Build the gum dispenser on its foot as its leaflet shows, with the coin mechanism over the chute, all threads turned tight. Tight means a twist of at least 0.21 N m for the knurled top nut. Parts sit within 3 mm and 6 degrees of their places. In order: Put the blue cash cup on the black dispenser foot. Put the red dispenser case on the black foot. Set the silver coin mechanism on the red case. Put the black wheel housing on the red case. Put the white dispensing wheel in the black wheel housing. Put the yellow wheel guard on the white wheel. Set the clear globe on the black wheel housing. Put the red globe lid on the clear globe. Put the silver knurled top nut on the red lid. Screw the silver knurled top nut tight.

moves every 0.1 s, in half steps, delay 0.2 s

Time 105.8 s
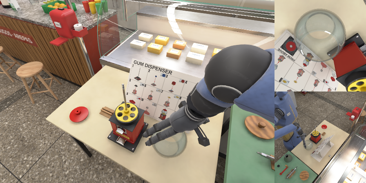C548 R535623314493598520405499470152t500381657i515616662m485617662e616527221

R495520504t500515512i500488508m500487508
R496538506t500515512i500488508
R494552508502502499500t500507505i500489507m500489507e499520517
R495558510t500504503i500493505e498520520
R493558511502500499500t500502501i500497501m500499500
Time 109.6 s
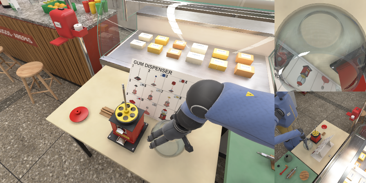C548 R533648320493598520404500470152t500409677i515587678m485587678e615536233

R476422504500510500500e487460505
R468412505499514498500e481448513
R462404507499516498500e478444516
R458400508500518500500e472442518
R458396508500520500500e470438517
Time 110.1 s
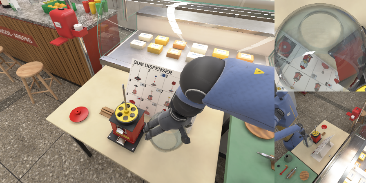C548 R528630321496598521402500479152t500409677i515587678m485587678e612526234

R456394509498520501500e466436518
R456396509498520501500e465438516
R458398506499520498500e463438515
R456396507499518498500e460436514
R458396508500518500500e459438510
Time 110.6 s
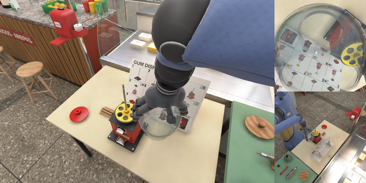C548 R517603323499598521400500498152t500409677i515587678m485587678e603508239

R461394509500520500500e460440507
R463396508500520500500e460442505
R465396510498518501500e457444504
R470394510498518501500e456444502
R470396512499518498500e451436493
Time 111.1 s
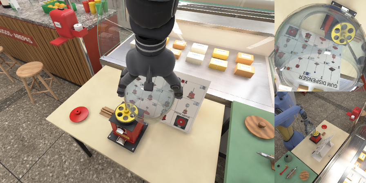C548 R508576325504598521401500516152t500409677i515587678m485587678e591491242

R467412515499518498500e438422485
R460430520500518500500e428416480
R453456529502518499500e422420488
R448480534502518499500e418430501
R447512537502516499500t500526508i500478506m500475506e422446512
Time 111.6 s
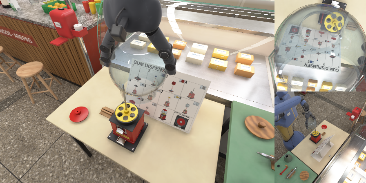C548 R500555330506598519405500531152t500409677i515587678m485587678e575471240

R449538536502514499500e439472531
R459560529500510500500e469504551
R468576524501506502500e490524558
R481588513503504501500e507536552
R491594503e517542549
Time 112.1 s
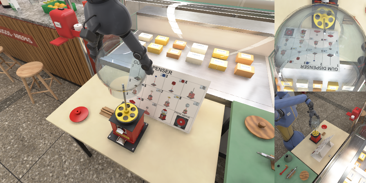C548 R488561339510598517411502545152t500409677i515587678m485587678e555458247

R495598498e521546548
R495594498
R496586495e528558550
R499574496e526554544
R499556496e517538530
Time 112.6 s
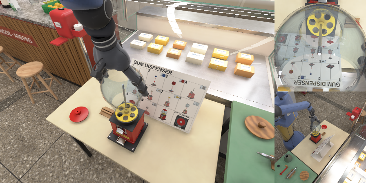C548 R485587341510598518411501547152t500409677i515587679m485587678e557468261

R497538497e509524520
R495520498
R497508497
hold
R497498499
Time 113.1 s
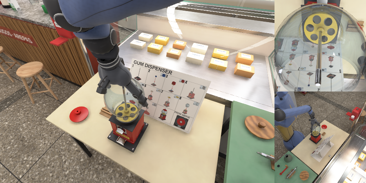C548 R485602341510598518411501546152t500409677i515587679m485587678e560476268

hold
R497496499
hold
R499498496
R499502496498500501500
R499506498
R497508499
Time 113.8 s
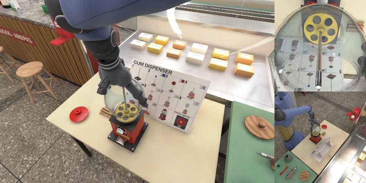C548 R485602341510598518411500546152t500409677i515587679m485587678e560477269

R497508497
R497508497
R497506499
R497506499
R497506499t500525507m500474506
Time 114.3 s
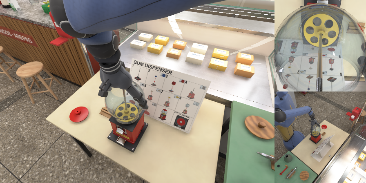C548 R485605341509598517411500546152t500409677i515587679m485587678e561479270

R497508499
R497508499
R497508497
R497508497e501504504
R497508499
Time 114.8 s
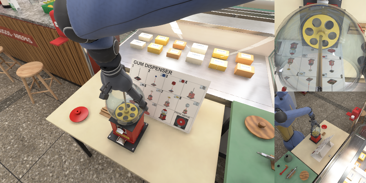C548 R485608341509598517411500546152t500409677i515587679m485587678e561481272

R497506499
R497506499
hold
R497496499
R497496499
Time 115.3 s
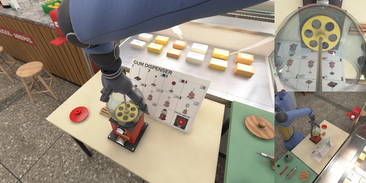C548 R485611341509598517411500546152t500409677i515587679m485587678e561481273

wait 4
R497498499t500520506i500483504m500479505
Rt500507503i500494502m500492502
Rt500499500i500501500m500501500
Rt500498499i500502500m500502500
Rt500498499i500503500m500503500
Rt500497498i500503499m500504499
Rt500489494i500511494m500512494
Rt500491494i500511493m500511493
Rt500494496
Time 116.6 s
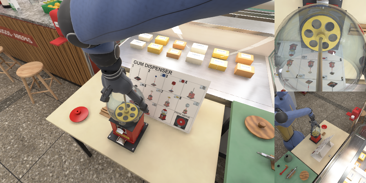C548 R485611341509598517411500546152t500405675i515591678m485591678e561482273

hold
Rm500502499
hold
hold
hold
R497476497t500509506i500493505m500493505
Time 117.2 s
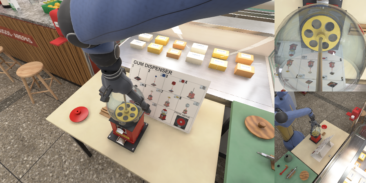C548 R485611341509598517411500546152t500396669i515602671m485602671e561482273

R497454497t500513507i500488507m500488507
R497444497t500513506i500488506m500488506
R497444499t500511503i500487504m500487504e498476475
R491438499t500506501i500489501m500490501
R483434499t500502500i500488500m500487500
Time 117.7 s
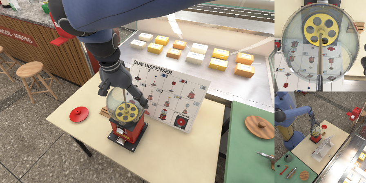C548 R485602341509598517411500546152t500409676i515591677m485591677e561479270

R468440498496500501500t500501500i500489500m500488500
R451452498494500502500t500507500i500489500m500488500e469478502
R429468497492500503500t500511500i500489500m500488500e456482519
R414484496491500505500t500511500i500489500m500488500e450492534
R404498497491500505500t500509500i500489500m500488500e446502546
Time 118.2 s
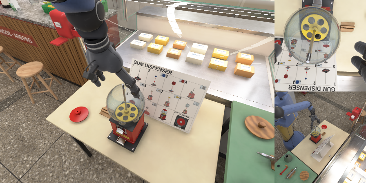C548 R477588341508599515411500546132t500418677i515572678m485572678e556471266

R400510498491500505500t500508500i500489500m500488500e442510554
R404524503491500505500t500508500i500489500m500488500e444518559
R412538509493500504500t500509499i500489500m500488500e447526562
R421552516495500504500t500510499i500488500m500488500e452536563
R427566523497500503500t500511500i500488500m500488500e451546567
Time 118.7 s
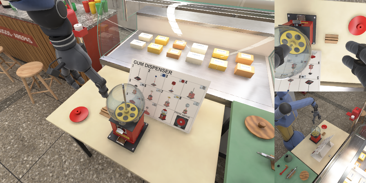C548 R453591341505600506411501546099t500432677i515555678m485553678e539470278

R433576527497500503500t500511500i500488500m500488500e453550567
R436580528t500510500i500488500m500488500e453554567
R439582531499500503500t500510500i500489500m500495500e452558565
R440582535499500504500t500512500i500495500m500495500e451560561
R441582537t500512500i500496500e450562557
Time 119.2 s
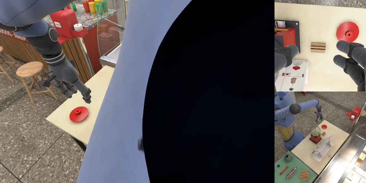C548 R434610348503600502411501546066t500448677i515538678m485536678e524482296

R443584538501500502500t500512500e445566557
R443582543499500503500t500502499i500496499m500497499e444568553
R443580545t500508498i500491498m500491498e443568549
R450578540t500502500i500499500m500499500e447566541
R457574534t500510499i500495499m500495499e453562535
